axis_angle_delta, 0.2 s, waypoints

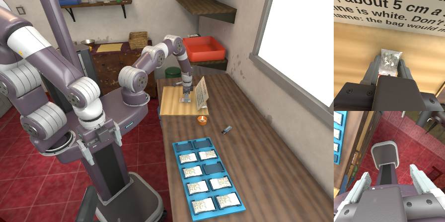R 261 -98 324, 0 0 -100, 0 -100 0, 94. L 1 658 24, 1 0 -100, 61 -80 1, 42. Base. Camera 696 -228 785, -57 55 -61, 72 69 -4

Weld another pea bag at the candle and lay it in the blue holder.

right position: 0.0 0.0 0.0; rotation: 0.94 0.35 0.02 0.1
left position: 0.0 0.0 0.0; gripper: 3.5
